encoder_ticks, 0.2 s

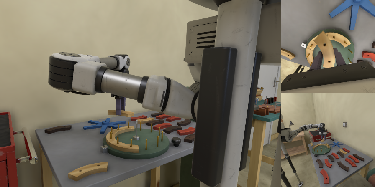R joints -53 100 82 109 78 94 85, 705 -23 139, 0 0 -100, 61 -79 0, 37. Torso joints 643. Base. Camera -18 392 351, 80 -58 -15, -59 -81 3
1450,3184,2983,3288,2939,3119,3015,37,643,0,0,2048

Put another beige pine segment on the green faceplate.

1487,3184,2983,3288,2939,3119,3051,27,643,0,0,2048
